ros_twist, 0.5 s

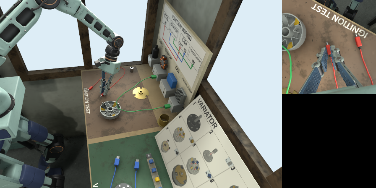R 460 174 26, -27 -27 -93, -72 70 0, 11. Base. Camera 399 -579 796, 24 65 -72, 96 -26 9

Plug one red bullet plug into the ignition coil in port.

twist: {linear: {x: 0.012, y: 0.006, z: 0.128}, angular: {x: 0.01, y: 0.00, z: 0.38}}
gripper: {position: 0.000}
cmd_vel: {linear: {x: 0.000, y: 0.000}, angular: {z: 0.000}}
